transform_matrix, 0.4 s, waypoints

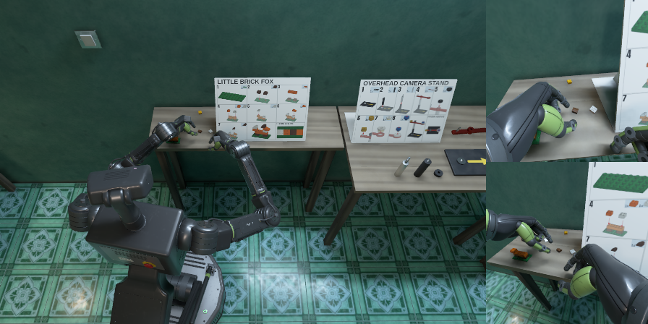R 530 -109 823, -6 66 -75, 99 15 6, 11, tips 15 28 124, 15 65 125, 6 43 74, -10 40 66, -21 39 59. L 596 -14 832, 24 -49 -84, -91 -42 -2, 16, tips 15 -25 125, 15 -69 125, 6 -43 74, -10 -40 66, -22 -39 59. Base. Camera -354 -431 2108, 54 10 -84, 19 -98 0
right matrix: -0.147 0.988 -0.056 0.530 0.737 0.147 0.660 -0.109 0.660 0.056 -0.749 0.823; gripper: 0.011; thumb: 0.015 0.028 0.124; index: 0.015 0.065 0.125; middle: 0.006 0.043 0.074; ring: -0.010 0.040 0.066; little: -0.021 0.039 0.059
left matrix: 0.347 -0.906 0.243 0.596 -0.763 -0.423 -0.489 -0.014 0.546 -0.015 -0.838 0.832; gripper: 0.016; thumb: 0.015 -0.025 0.125; index: 0.015 -0.069 0.125; middle: 0.006 -0.043 0.074; ring: -0.010 -0.040 0.066; little: -0.022 -0.039 0.059
base: 0.000 0.000 0.000

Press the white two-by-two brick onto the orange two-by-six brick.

right matrix: -0.112 0.989 -0.102 0.528 0.748 0.151 0.646 -0.112 0.654 -0.004 -0.756 0.818; index: 0.015 0.066 0.125; ring: -0.010 0.040 0.065; little: -0.021 0.039 0.060
left matrix: 0.506 -0.778 0.372 0.618 -0.634 -0.628 -0.452 -0.064 0.585 -0.007 -0.811 0.820; middle: 0.006 -0.043 0.075
